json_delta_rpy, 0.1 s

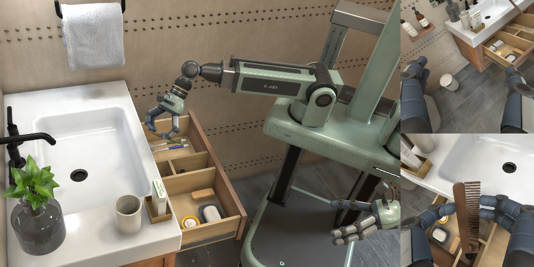R 402 -602 949, 68 -13 -72, -28 -95 -10, 34, tips 0 -26 129, 12 25 130, -12 25 130. L 568 0 1083, 26 -84 -48, -94 -11 -31, 126, tips 0 75 145, 12 -74 147, -12 -74 147. Camera 1280 -129 1879, -69 -25 -67, -42 90 10

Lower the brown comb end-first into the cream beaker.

{"right": {"position": {"x": 16.2, "y": 4.3, "z": 15.6}, "rotation": {"roll": -0.9, "pitch": -2.2, "yaw": 1.7}, "grip": 0.15}}
